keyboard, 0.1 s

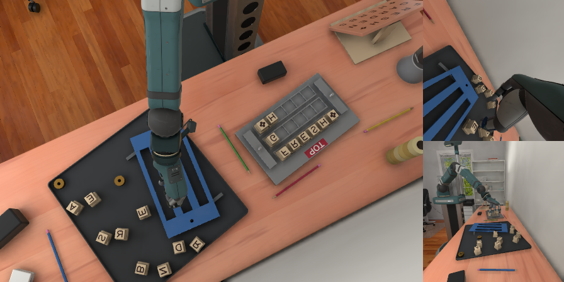R -117 946 101, -36 91 -19, 41 -3 -91, 30, tips 15 16 125, 15 78 125, 6 43 74. Base. Camera 1849, 0 97 24, 100 0 0

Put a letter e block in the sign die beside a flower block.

> a15 f13 s8 j1
